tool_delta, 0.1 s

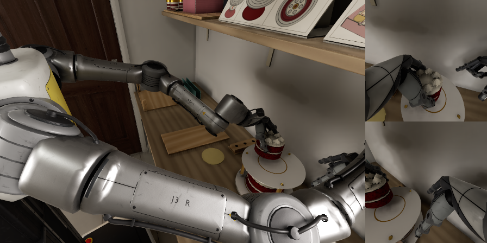R 448 494 392, -39 83 39, 69 -1 72, 72, tips 9 -10 133, 16 108 135, 7 47 80, -11 44 72. L 322 461 501, 46 80 -39, -63 -1 -78, 73, tips 11 -6 133, 25 -94 135, 7 -97 135, -11 -93 131. Base. Camera 709, -1 58 82, 100 2 0

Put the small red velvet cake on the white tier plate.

R500500500500500500501t500500500i500504499m500500500r500500500 L516501522504501496485t495487499i500507500m500503500r500503500 B500500500
